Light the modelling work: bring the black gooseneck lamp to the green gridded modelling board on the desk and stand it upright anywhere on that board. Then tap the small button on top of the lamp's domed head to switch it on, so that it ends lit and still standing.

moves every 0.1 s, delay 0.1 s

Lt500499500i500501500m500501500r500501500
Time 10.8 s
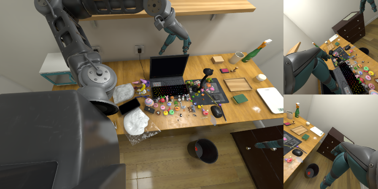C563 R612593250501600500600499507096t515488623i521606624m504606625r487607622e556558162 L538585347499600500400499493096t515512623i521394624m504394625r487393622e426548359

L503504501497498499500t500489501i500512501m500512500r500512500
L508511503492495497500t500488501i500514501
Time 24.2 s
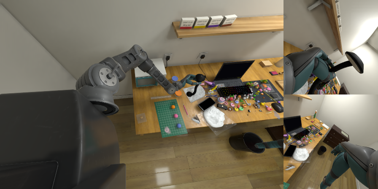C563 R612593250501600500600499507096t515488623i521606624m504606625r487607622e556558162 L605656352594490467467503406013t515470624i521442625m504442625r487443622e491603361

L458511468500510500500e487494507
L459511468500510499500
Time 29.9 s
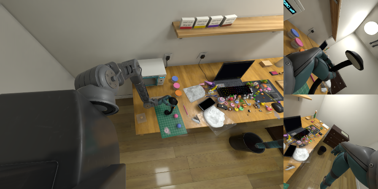C563 R612592250501600500600499507096t515488623i521606624m504606625r487607622e556558162 L566687322579484441442507419013t516470625i521442626m504443625r487445621e485619353

L499500499
Lt497482494i499512495r500501500
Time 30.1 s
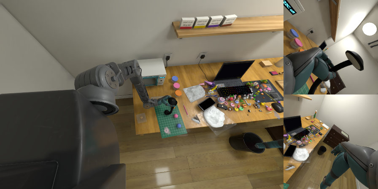C563 R612592250501600500600499507096t515488623i521606624m504606625r487607622e556558162 L566686321579483441442509419013t516470625i521442626m504443625r487445621e485620353

hold
hold
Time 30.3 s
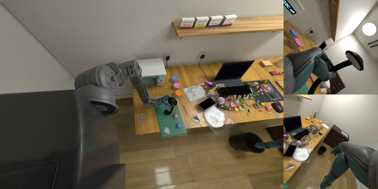C563 R612592250501600500600499507096t515488623i521606624m504606625r487607622e556558162 L566686322579483441442509419013t515470624i520442626m504443625r487445621e485620352

hold
L500500500
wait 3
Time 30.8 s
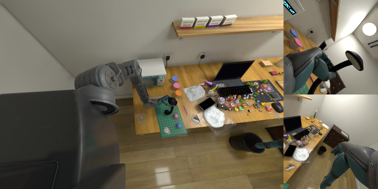C563 R612592250501600500600499507096t515488623i521606624m504606625r487607622e556558162 L566686322579483441442509419013t515470624i520442626m504443625r487444621e485620353

Lt497485496i500510497m501503499
Lt499494499i500504499m500501500r500501500
Lt500501500i500499500m500499500r500499500
Lt500503500i500497500m500497500r500497500
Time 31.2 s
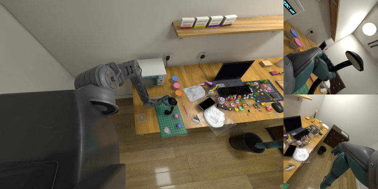C563 R612592250501600500600499507096t515488623i521606624m504606625r487607622e556558162 L566686322579483441442509419014t515471625i520441626m504442626r487444621e485620353

Lt500504500i500495500m500495500r500495500
Lt500513499i500485499m500485499r500485500
